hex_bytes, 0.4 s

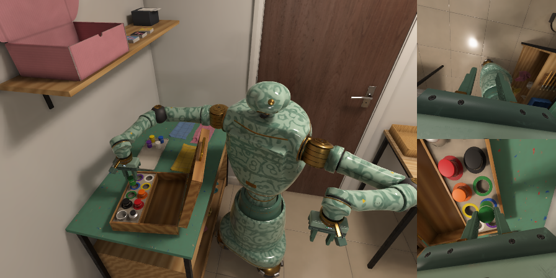R -392 843 820, 1 100 2, -99 0 13, 31. L 375 803 468, 0 100 0, -96 0 28, 41. Base. Camera 1750, -1 60 80, 100 2 0

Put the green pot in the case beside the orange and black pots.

9DF7F1906800800800FD98008008008008008009F9800800800
